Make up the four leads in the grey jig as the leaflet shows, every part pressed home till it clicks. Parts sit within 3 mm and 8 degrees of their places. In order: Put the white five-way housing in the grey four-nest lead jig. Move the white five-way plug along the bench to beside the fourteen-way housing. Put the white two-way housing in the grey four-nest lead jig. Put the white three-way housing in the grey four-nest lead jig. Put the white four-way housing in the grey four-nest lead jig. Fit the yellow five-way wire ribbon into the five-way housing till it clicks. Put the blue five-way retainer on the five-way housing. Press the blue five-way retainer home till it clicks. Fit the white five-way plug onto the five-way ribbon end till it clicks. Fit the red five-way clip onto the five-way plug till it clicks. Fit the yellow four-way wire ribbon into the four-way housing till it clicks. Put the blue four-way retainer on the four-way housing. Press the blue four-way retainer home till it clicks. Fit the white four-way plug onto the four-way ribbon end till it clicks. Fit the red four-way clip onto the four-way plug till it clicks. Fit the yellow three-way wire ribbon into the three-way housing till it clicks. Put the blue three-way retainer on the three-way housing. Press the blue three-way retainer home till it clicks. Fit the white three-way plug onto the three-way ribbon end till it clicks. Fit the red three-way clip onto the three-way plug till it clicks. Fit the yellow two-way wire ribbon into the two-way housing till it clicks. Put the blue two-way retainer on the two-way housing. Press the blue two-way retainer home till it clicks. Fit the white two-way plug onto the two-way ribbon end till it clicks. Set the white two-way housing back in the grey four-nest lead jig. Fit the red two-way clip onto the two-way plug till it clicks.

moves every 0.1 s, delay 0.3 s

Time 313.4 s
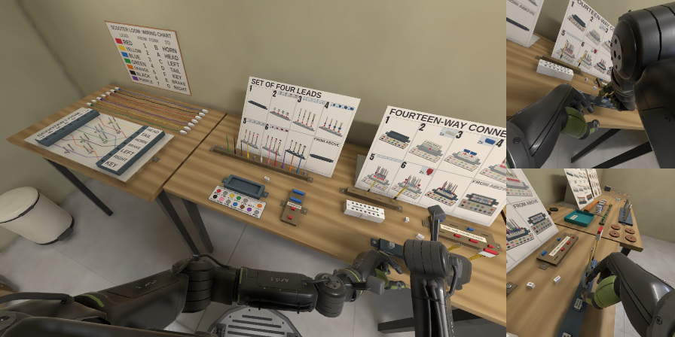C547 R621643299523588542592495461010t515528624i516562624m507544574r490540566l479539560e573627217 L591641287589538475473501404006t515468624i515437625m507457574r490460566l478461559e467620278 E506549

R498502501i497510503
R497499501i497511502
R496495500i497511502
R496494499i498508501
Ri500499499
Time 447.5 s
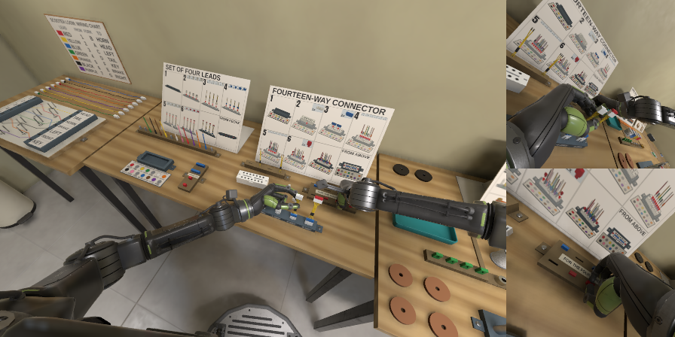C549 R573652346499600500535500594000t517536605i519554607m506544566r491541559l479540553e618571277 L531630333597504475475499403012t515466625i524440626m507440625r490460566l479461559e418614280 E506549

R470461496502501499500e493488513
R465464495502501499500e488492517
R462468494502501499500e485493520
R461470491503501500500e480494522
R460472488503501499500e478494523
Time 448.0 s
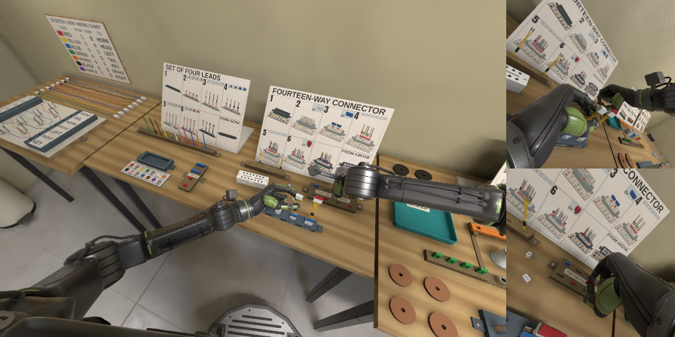C549 R563633345500600504536496593000t517536605i519554607m506545565r490542558l478541553e618564280 L531630333597504475475499403012t515466625i524440626m507440625r490460566l479461559e418614280 E506549

R461473485502501499500e476494523
R462475482502500499500e477496521
R468483480502500499500e478498518
R475492480
R486503487501501500500
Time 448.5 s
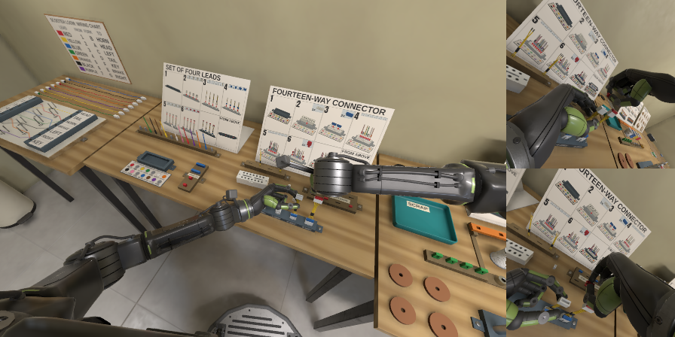C549 R542618339501600509538491592000t517536605i519554607m506545565r490542558l478541553e607561291 L531630333597504475475499403012t515466625i524440626m507440625r490460566l479461559e418614280 E506549

R495511494
R500510498
hold
hold
hold
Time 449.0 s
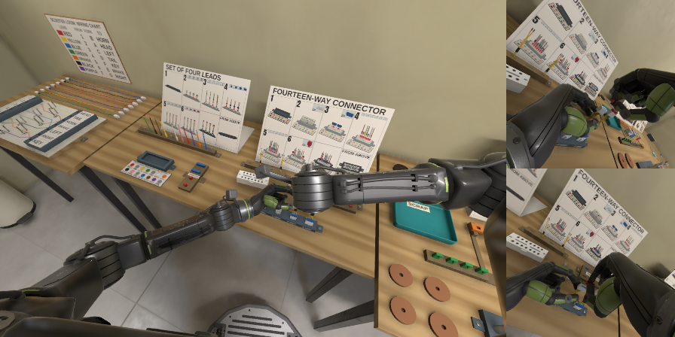C549 R534618332502599511539489592000t517536605i519554607m506545565r490542558l478541553e599563297 L532630333597504475475499403012t515466625i524440626m507440625r490460566l479461559e419614280 E506549

hold
hold
R501499499
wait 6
R499500499500501500500 Lt500494500i500506500m500505500
R499501499499503499500
R499501499 Lt500494500i500506500m500506500
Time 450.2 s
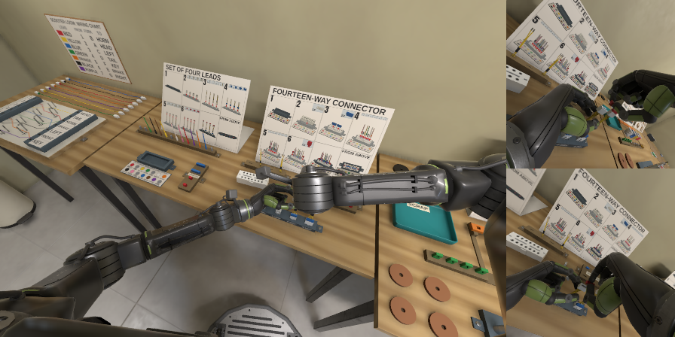C549 R534618332502599511538489592000t517536605i519554607m506545565r490542558l478541553e599563297 L532630333597504475475499403012t515466625i524440626m507440625r490460566l479461559e419614280 E506549

Lt500494500i499506500m500506500
L500497500t500495498i499503499m499502499
L500496500t501490496i499504497m499503497r500499498l500500499
L501495500t502485494i498506496m499505496r500500497l501500497
L501495501t502484494m500506497r500500497
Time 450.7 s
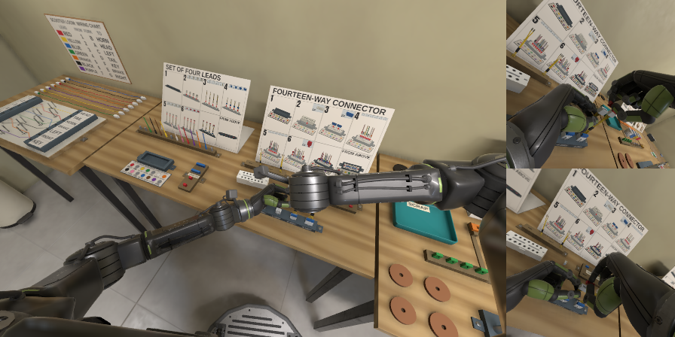C549 R533619332503599510541489591000t517536605i519554607m506545565r490542558l478541553e598564297 L532630333597504475475499403000t515461626i524447627m507446626r490460566l479461559e419614280 E506549

Li498507497r500500497l501499497
Lt502486495r500500497
Lm499507497r500500497l500500498
Lr500500497l500500498
hold
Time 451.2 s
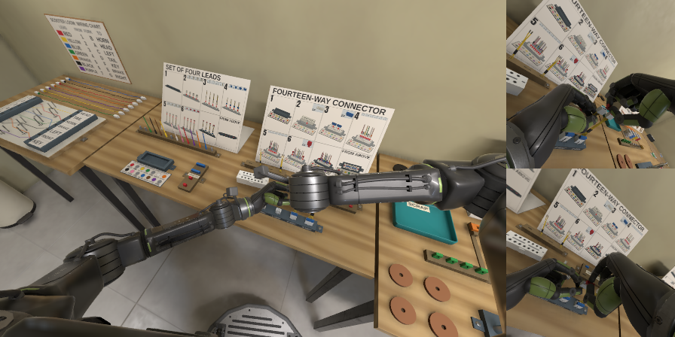C549 R533619332503599510541489591000t517536605i519554607m506545565r490542558l478541553e598564298 L532628334597504475475499403000t515458624i523446625m507446625r490460562l479460556e418614281 E506549

Lr500499497l500499498
hold
hold
R501500500499500501500 Lr499499499l500499499
R501500501497501501500
R500500501497501501500
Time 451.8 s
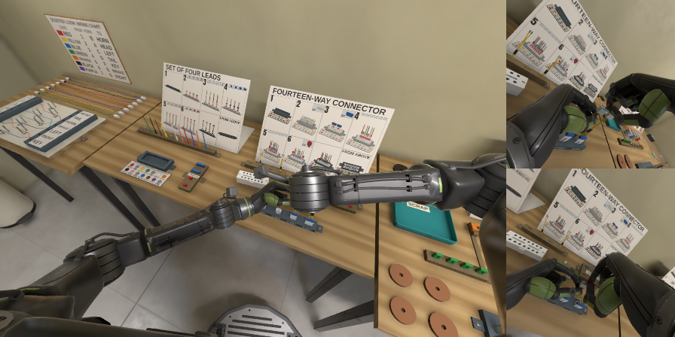C549 R533619332503599510541489591000t517536605i519554607m506545565r490542558l478541553e598564298 L532628334597504475475499403000t515458624i523447625m506446625r490459557l479459552e418614281 E506549

R499500501498501501500 Lt501487495r500498499l500499499
R500500500
R500499499499500501500
hold
R500499499500500500500
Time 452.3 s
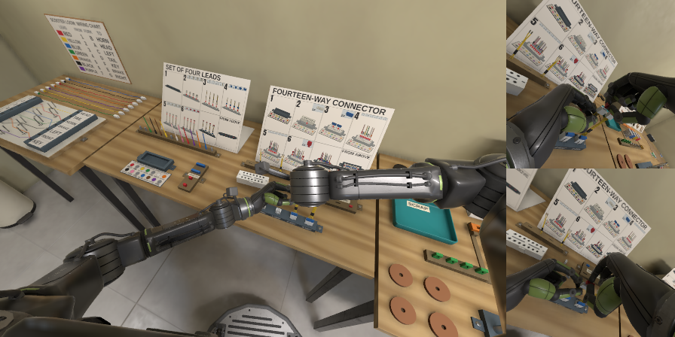C549 R534620333502600506542494590000t517536605i519554607m506545565r490542558l478541553e598564297 L532628334597504475475499403000t514458624i523447625m506446625r490457556l478458551e418614281 E506549

hold
hold
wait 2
R500500499
R500501498
R500502498
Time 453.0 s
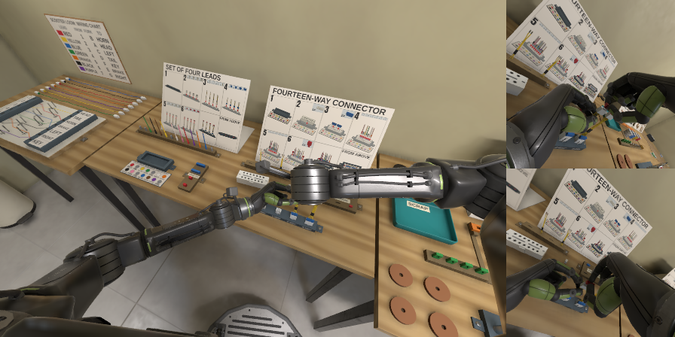C549 R534620333501600506542494590000t517536605i519554607m506545565r490542558l478541553e598564297 L532628334597504475475499403000t514458624i523447625m506446625r490457556l478458551e418614281 E506549

R500502499
R500501499
R500501499 L499499499501500500500
R499500498502500499500 L499499499502500499500
R499499497504500498500 L499499499503500498500
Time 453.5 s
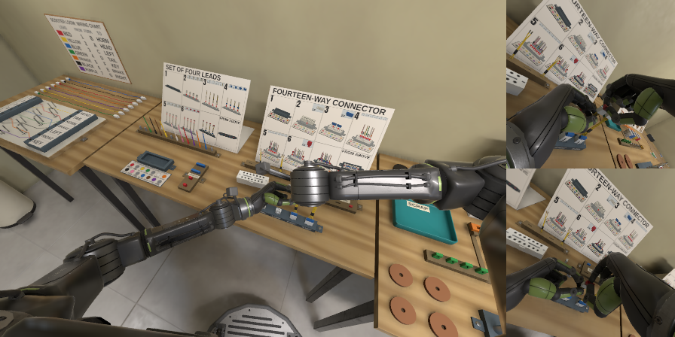C549 R534621333501600506542495591000t517536605i519554607m506545565r490542558l478541553e598565297 L532628334597504475475499403000t514458624i523447625m506446625r490457556l478458551e418614281 E506549

L500499499503500499500
L500499498
hold
hold
hold
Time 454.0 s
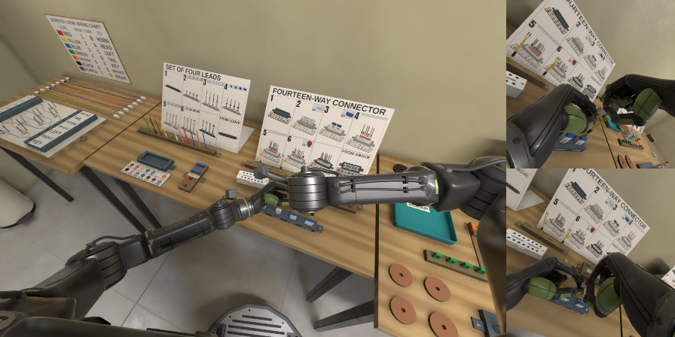C549 R534621332503600509542491590000t517536605i519554607m506545565r490542558l478541553e598565297 L532628334597504475475504403000t514458624i523447625m506446625r490457556l478458551e419615279 E506549

hold
L500498499
hold
L500498499
hold
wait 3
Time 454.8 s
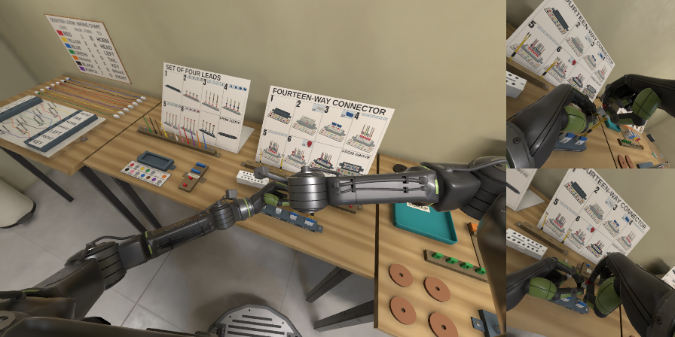C549 R533621332503600509542491590000t517536605i519554607m506545565r490542558l478541553e598565297 L532628333597504475475504403000t514458624i523447625m506446625r490457556l478458551e419615279 E506549

hold
Rt500501500i500499500
Rt500499500i500499500
Rt500498500i500502500
Rt500496501i500504500
Rt500497500
Rt500499500i499504500m500500502r500500502l500499501
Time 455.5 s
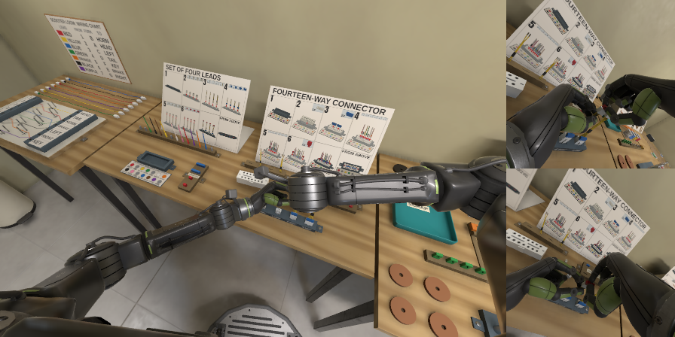C549 R534621332503600509542491590000t517535606i519554607m506545565r490542558l478541553e598565297 L532628333597504475475504403000t514458624i523447625m506446625r490457556l478458551e419615279 E506549

R500498499t500501500i499503500m500499505l500499504
R500495499m500500506r501497504
R500493500498499501500m500500502r500498504l500500503
R500493501495495502500m500500502e505489498
R501495501494494502500m500500502r500500502l500500502e507489497
